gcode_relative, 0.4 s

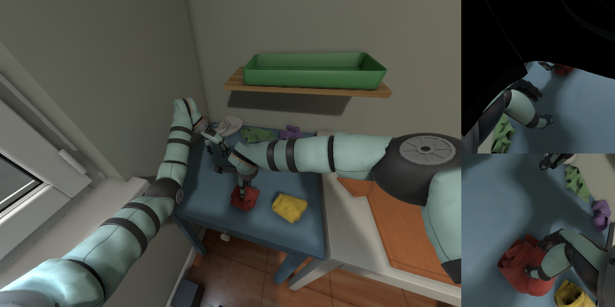R 519 106 775, -39 1 -92, 92 -2 -39, 30, tips 12 18 104, 18 60 105, 4 61 105. L 624 238 842, 0 0 -100, 0 100 0, 40, tips 13 -13 104, 18 -65 105, 4 -66 105. Base. Head 17 29. Camera 219 28 1258, 68 26 -68, 29 -96 -8

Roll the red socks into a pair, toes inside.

T1 G91 G1 X2.8 Y-0.2 Z0.0 A-0.4 B-6.2 C0.0 S38.1
T1 M100 (thumb) -0.1 -2.3 0.1
T1 M100 (index) 0.1 3.4 0.0
T1 M100 (middle) 0.0 3.8 0.0
T2 G91 G1 X0.0 Y0.0 Z0.0 A0.0 B0.0 C0.0 S39.6
